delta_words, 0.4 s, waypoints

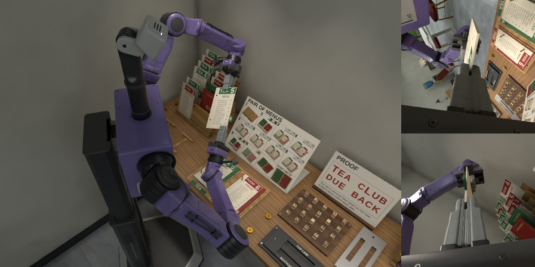R 100 876 883, 25 -52 82, 58 76 30, 2. L 118 790 1060, -25 52 -81, 58 76 31, 2. Base. Camera 1177, 0 72 70, 100 0 0

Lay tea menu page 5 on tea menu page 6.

R right 0 tipaway 0 close 2 L right 0 tipaway 0 open 11 B500500500
